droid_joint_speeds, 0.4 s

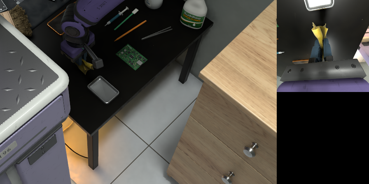R joints 19 101 21 103 41 -32 27, 591 -22 465, 0 1 -100, -100 -4 0, 8. Camera 84 -612 1652, 40 28 -87, 68 -73 8

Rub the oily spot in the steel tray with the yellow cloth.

[0.34, -0.10, -0.18, 0.03, -0.16, 0.16, -0.08, 0.93]
